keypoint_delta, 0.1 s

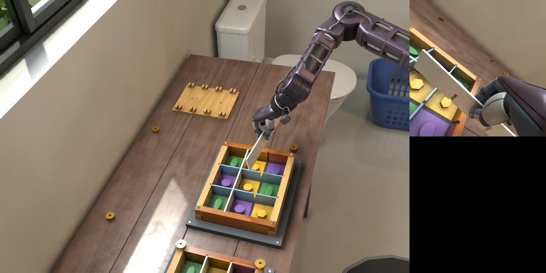R 112 943 1031, 9 100 -4, -90 10 43, 0, tips 13 35 104, 20 45 105, 5 45 106, -8 36 47, -18 35 43. Base. Camera 1076, -5 67 74, 100 7 0

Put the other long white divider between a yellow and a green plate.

R479505445509498497508500494t506538474i496480489m498478485r500499500l500500500
